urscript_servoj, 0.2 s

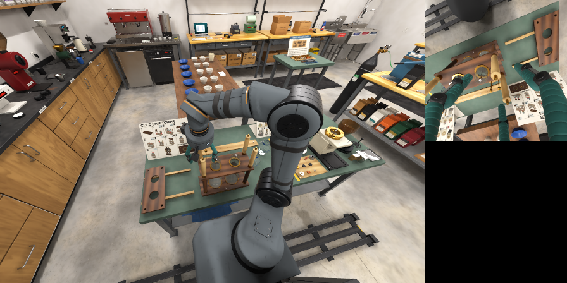R joints 41 -92 3 109 -32 74 14, 414 107 439, 20 -3 -98, -36 93 -10, 98. Torso joints 878. Base. Camera 18 151 952, 66 -16 -73, -23 -97 0
servoj([0.7089, -1.6018, 0.0505, 1.8948, -0.5612, 1.2946, 0.2362])
rq_move(59)
set_torso([0.878])
set_base([0.000, 0.000, 0.0000])

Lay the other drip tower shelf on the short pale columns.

servoj([0.7145, -1.6013, 0.0463, 1.8990, -0.5578, 1.2908, 0.2311])
set_base([0.000, 0.050, -0.0001])
